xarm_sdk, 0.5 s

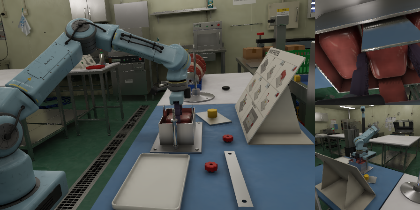R 396 -454 79, 0 0 -100, -100 0 0, 50. Camera -492 -551 364, 95 19 -27, 17 -98 -8
arm.set_servo_cartesian([395.9, -453.9, 78.8, 179.8, -0.1, -90.2])
arm.set_gripper_position(595)

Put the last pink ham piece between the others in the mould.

arm.set_servo_cartesian([395.8, -453.7, 79.9, 179.7, -0.1, -90.2])
arm.set_gripper_position(776)
